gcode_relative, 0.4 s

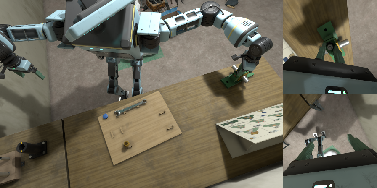R 353 -355 248, 1 0 -100, 0 -100 0, 110. L 109 775 109, 1 0 -100, -100 9 -1, 26. Base. Camera 705 358 973, -40 -14 -91, -16 98 -8

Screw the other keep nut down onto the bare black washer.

T2 G91 G1 X0.1 Y-0.3 Z0.5 A-0.2 B0.3 C49.8 S26.2
